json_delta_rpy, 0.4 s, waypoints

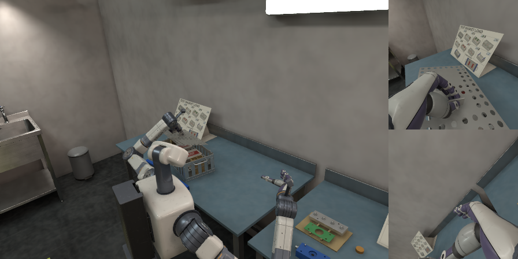R 535 -133 263, 4 100 6, 99 -3 -13, 96, tips 15 -12 123, 21 106 124, 4 106 125, -13 107 122, -28 104 102. L 414 607 241, 48 0 -87, -4 -100 -2, 0, tips 15 -40 124, 23 -55 126, 7 -54 126, -10 -43 56, -22 -42 51. Base. Camera -250 -949 1013, 40 82 -41, 88 -47 -9

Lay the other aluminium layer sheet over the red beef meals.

{"right": {"position": {"x": -0.9, "y": 0.1, "z": 1.5}, "rotation": {"roll": -0.1, "pitch": -0.1, "yaw": 0.0}}, "left": {"position": {"x": 6.1, "y": -5.6, "z": -10.0}, "rotation": {"roll": 0.0, "pitch": 0.0, "yaw": -0.4}, "thumb": {"thumb_x": 1.9, "thumb_y": -16.6, "thumb_z": -6.5}, "index": {"index_x": -1.9, "index_y": 7.6, "index_z": -3.4}, "middle": {"middle_x": -1.1, "middle_y": 8.2, "middle_z": -4.1}, "ring": {"ring_x": -0.1, "ring_y": -0.2, "ring_z": 0.0}, "little": {"little_x": 0.7, "little_y": 0.8, "little_z": 0.4}}, "base": {"forward": 0.3, "left": -0.8, "turn_left": 0.0}}
